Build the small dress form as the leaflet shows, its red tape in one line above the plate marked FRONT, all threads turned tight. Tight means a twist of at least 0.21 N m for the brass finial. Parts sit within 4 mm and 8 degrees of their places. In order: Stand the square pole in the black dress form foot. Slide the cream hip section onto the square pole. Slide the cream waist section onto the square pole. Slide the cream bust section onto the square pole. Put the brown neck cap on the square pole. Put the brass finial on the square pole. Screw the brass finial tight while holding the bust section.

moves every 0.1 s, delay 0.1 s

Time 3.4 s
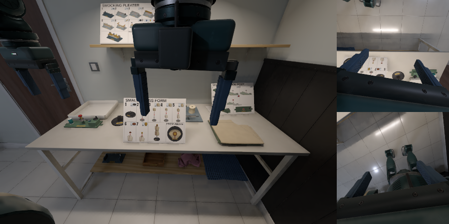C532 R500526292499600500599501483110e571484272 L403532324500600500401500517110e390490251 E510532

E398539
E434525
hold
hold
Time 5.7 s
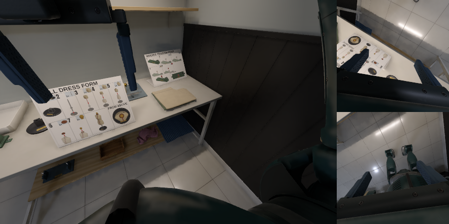C542 R473522287499600500596501527110e545481299 L367553277529591529431541440110e375519192 E484541

L531525540504493484500e486550525
L540520545503495483500e489548532
L548514548501494480500e493543537
L556508551498492475500e497536542
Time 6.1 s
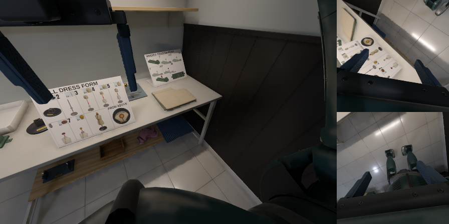C542 R473523287499600500596501527110e545481299 L381563294547580537450559437110e369541202 E484541

L563502550492491470500e500529548
L567497547485490467500e503521551
L568492542480491468500e506515551
L566488536477493471500e508507548
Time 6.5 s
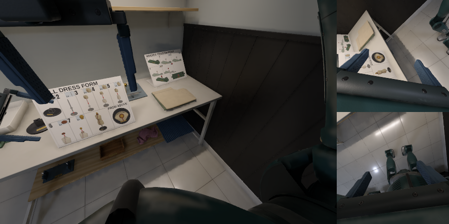C542 R473522287500600500596500527110e545481299 L403563313570562536481564425110e368553222 E484541

L563487530476495475500e510502545
L558486525476497480500e512499542
L554487520478498484500e513498539
L548489516479498488500e512495532
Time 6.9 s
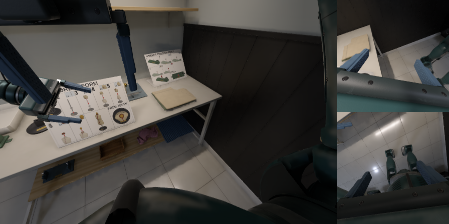C542 R472522287500600500596500527110e545481299 L433557327588542521507533406110e373555242 E484541

L541491512481498491500e511493527
L533492509484499493500e510493522
L526494507488499495500e508493517
L518496504492499497500
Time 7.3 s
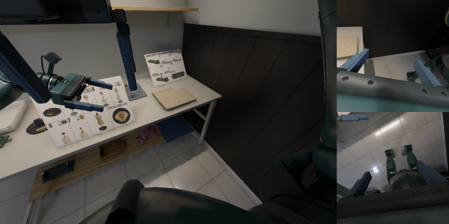C542 R472522287500600500596501527110e545481299 L449554332593535512511506401110e378552254 E484541

L510497502495500499500
hold
L500500500500500500500
L500501500
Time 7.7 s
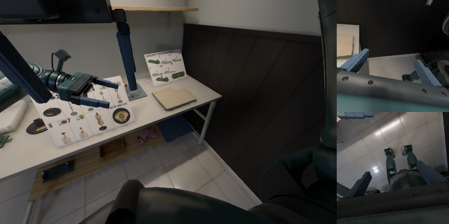C542 R472522287499600500596501527110e545481299 L453552333593534510511500401110e379551258 E484541

hold
hold
B504502502
B511506506
B519512511
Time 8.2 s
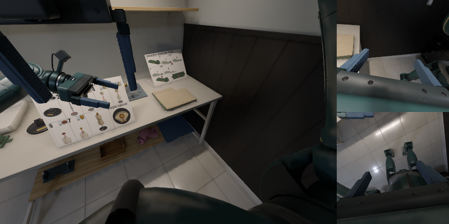C542 R472522287499600500596501527110e545481299 L453552333593534510511500401110e379551258 E484541

B526517516
B533521520
B540524523
B546528526
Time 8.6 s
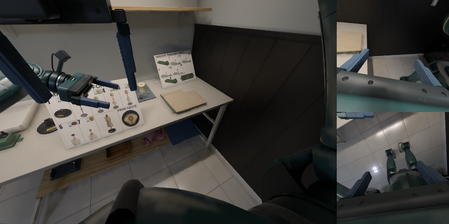C542 R472522287499600500596501527110e547481297 L453552333593534510511500401110e381551257 E484541

B551531529
B554534532
B557537534
B560538536
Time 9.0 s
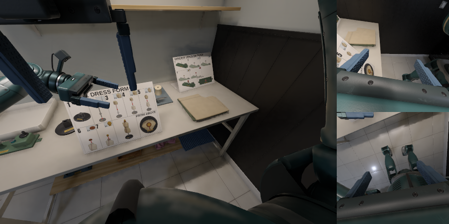C542 R472522287499600500596501527110e549481296 L453553333593534510511500401110e382551257 E484541

B561539536
B561539536
B560538535
B559537535
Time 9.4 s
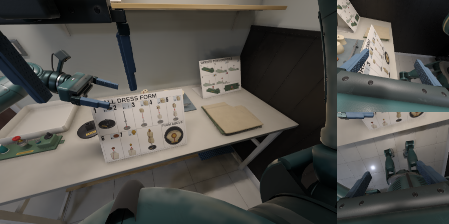C542 R472522287499600500596501527110e549481296 L453553333593534510511500401110e382551257 E484541

B556535533
B553533531
B547530528
B542527525
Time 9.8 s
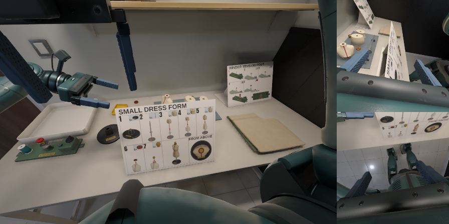C542 R473522287500600500596500527110e548481296 L453553333593534510511500401110e382551257 E484541

B536523522
B530518517
B522513513
B515508509
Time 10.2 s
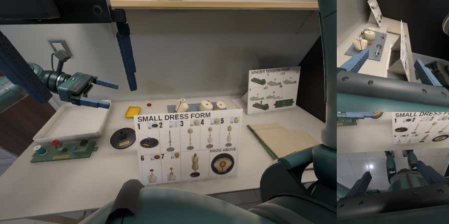C542 R473522287500600500596500527110e546481299 L453553333593534510511500401110e380551258 E484541

B507504504
hold
hold
hold
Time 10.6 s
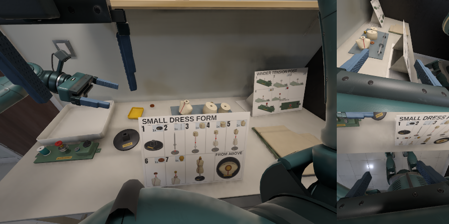C542 R473522287500600500596500527110e545481299 L453553333593534510511500401110e379551258 E484541

hold
hold
hold
R505506508500501500500
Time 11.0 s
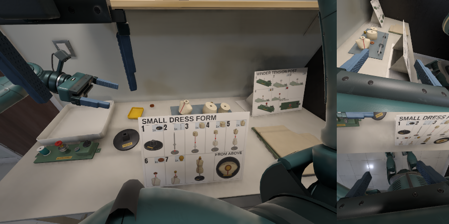C542 R473522287499600500596501527110e545481299 L453553333593534510511500401110e379551258 E484541

R511512518500503501500
R518520529499505502500
R523525536499506502500
R528529541500508502500e535517517
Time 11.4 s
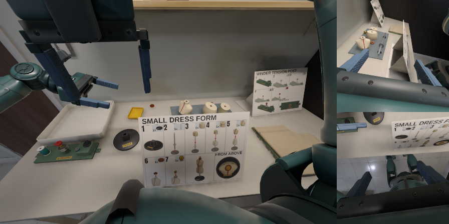C542 R478528296498600499597502522110e551484303 L453553333593534510511500401110e379551258 E484541

R530530543500509503500e538518514
R533530542499510503500e540521512
R535530540498512503460e540523509
R537529538499513503460
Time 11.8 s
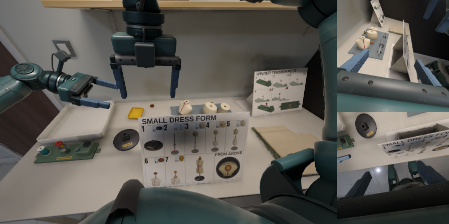C542 R491541313494600499599506509110e566492310 L453553333593534510511500401110e379551258 E484541

R538528537499514504460
R540528536498516504460
R542528535498517505460e541524495
R543529533497518505462
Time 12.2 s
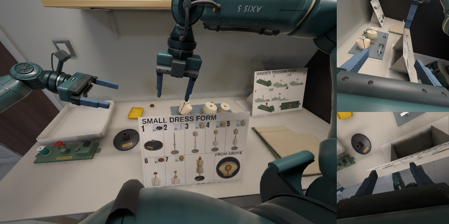C542 R507553329487599498598512487074e584503311 L453552333593534510511500401110e379551258 E484541

R542529531497519505500
R542532528496520505500
R542534526495521505500
R542536524494522506500
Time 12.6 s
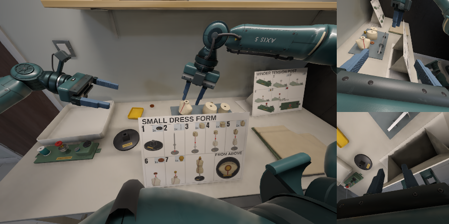C542 R525566341479598497590518459040e600514307 L453553333593534510511500401110e379551258 E484541

R541537523493524506500e525523484
R540539522492525506500e519519486
R539540522490526506500
R539541521489526506500
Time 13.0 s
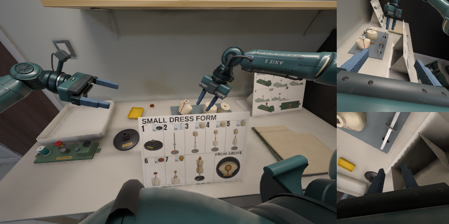C542 R540580350470595495571519433040e611524301 L453552333593534510511500401110e379551258 E484541

R538542521488527507500
R537542521488527507500
R536542521489526506500
R530540519490524506500
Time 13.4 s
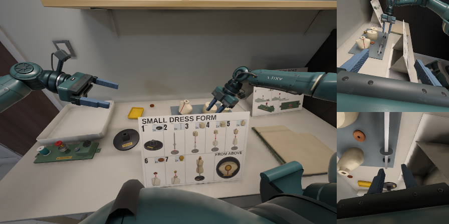C542 R558600360457590493534509406040e614532299 L453552333593534510511500401110e379551258 E484541

R522537515492520505500
R509529509495512503500
R499522504498505501500
R495512501
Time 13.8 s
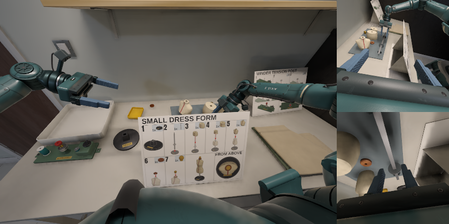C542 R565614365450586495510500401040e613538301 L453552333593534510511500401110e379551258 E484541

hold
hold
hold
R496510499e498500504
R492522498e494502507
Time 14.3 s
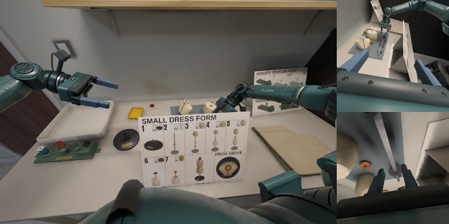C542 R565616365450586495510500400040e612539302 L453552333593534510511500401110e379551258 E484541

R487529498
R486528498
R487522499
R491516499501501500460
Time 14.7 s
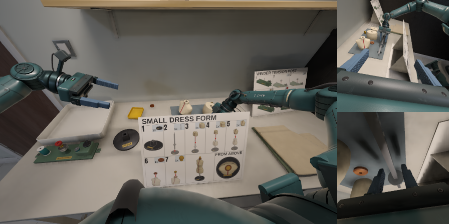C542 R560626364450587495510500401040e608542306 L453553333593534510511500401110e379551258 E484541

R495509500
R498504499
hold
R500500500
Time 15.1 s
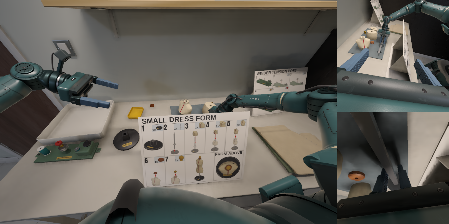C542 R557631364450587496509501400020e607544307 L453553333593534510511500401110e379551258 E484541

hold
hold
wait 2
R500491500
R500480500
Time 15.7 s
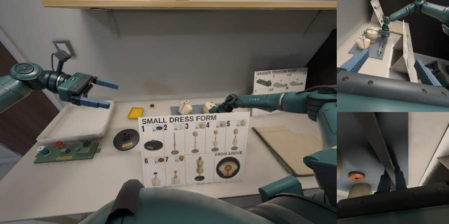C542 R557631364450587496509501400012e607544307 L453553333593534510511500401110e379551258 E484541

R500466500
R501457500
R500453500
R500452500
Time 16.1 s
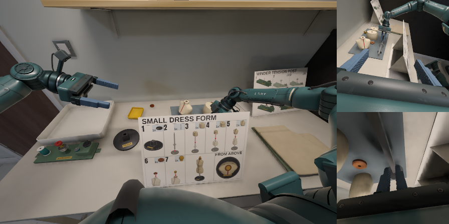C542 R557619364450587496509501400011e610539304 L453553333593534510511500401110e379551258 E484541

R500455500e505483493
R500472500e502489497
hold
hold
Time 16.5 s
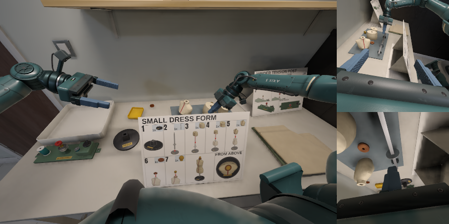C542 R557601364450587496509501400000e613533300 L453553333593534510511500401110e379551258 E484541

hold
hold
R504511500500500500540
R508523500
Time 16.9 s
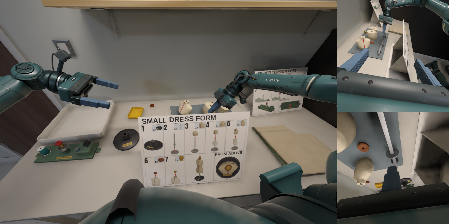C542 R557602364450587496509501400000e613534300 L453553333593534510511500401110e379551258 E484541

R512534501
R512538501500499500500
R509538501
R503536500
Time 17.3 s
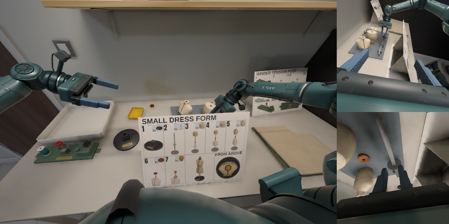C542 R562614364450587495510500400030e612538302 L453553333593534510511500401110e379551258 E484541

R494532499
R488529499
R487522499500500500500e490505509
R491515499500500500460
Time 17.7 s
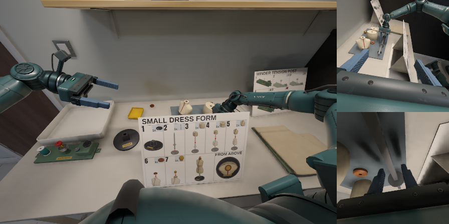C542 R560628364450587495510500401040e608543306 L453553333593534510511500401110e379551258 E484541

R495508500
hold
hold
hold
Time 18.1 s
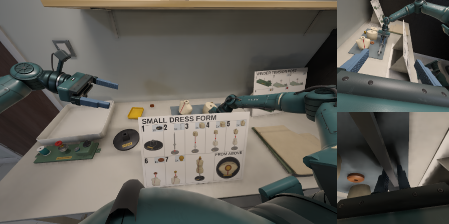C542 R557632364450587495510500401016e606544308 L453552333593534510511500401110e379551258 E484541

R500500499
hold
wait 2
R500492499
R500483499
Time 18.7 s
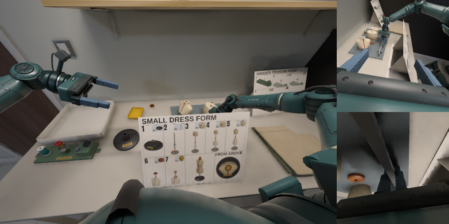C542 R557632364450587495510500400012e606544307 L453553333593534510511500401110e379551258 E484541

R500474500
R500473501
R500475501
R500481500
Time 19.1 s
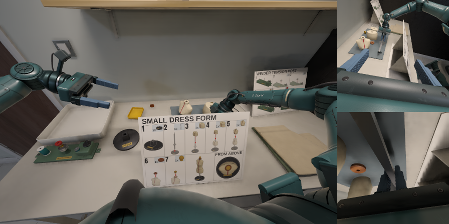C542 R557623364450587495510500401012e609541305 L453552333593534510511500401110e379551258 E484541

R500489500
R500496500
hold
hold
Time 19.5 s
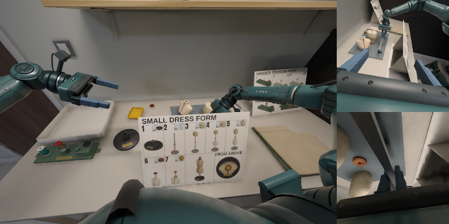C542 R557618364450587495510500401012e610539304 L453553333593534510511500401110e379551258 E484541

R499490500498503500500
R498479499494507500500
R495468499489513501500
R493463498485519502500
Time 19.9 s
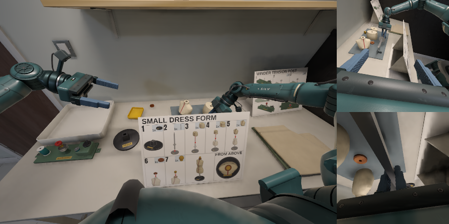C542 R557613364450586494503494400012e611537303 L453553333593534510511500401110e379551258 E484541

R491460499482522502500
R490460498481523502500
R490459499481523502500
R490459499482523502500
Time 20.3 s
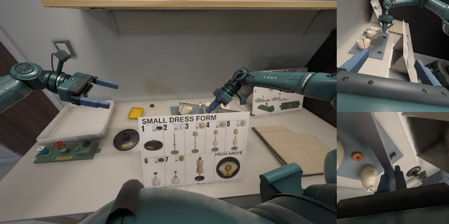C542 R553596363444582489472469409012e611533302 L453553333593534510511500401110e379551258 E484541

R491458499482523502500
R491458499481523502500
R491458499481523502500
R490459499481523502500
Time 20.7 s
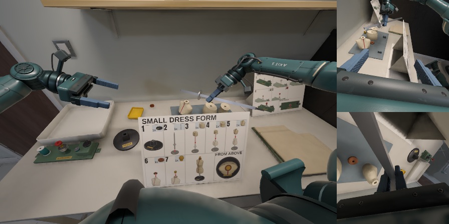C542 R550581363439578488449449430012e612529301 L453553333593534510511500401110e379551258 E484541

R490459499481523502500
R490459500481524502500
R490459500481524502500e499486497
R490460500481523502500e498485497
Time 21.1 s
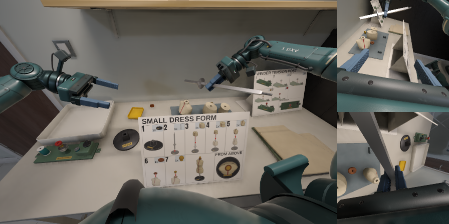C542 R545562362432573489432432473012e612524300 L453553333593534510511500401110e379551258 E484541

R486465500481523502500e497486498
R482473499481522502500
R475484499480521502500
R469493498479521503500
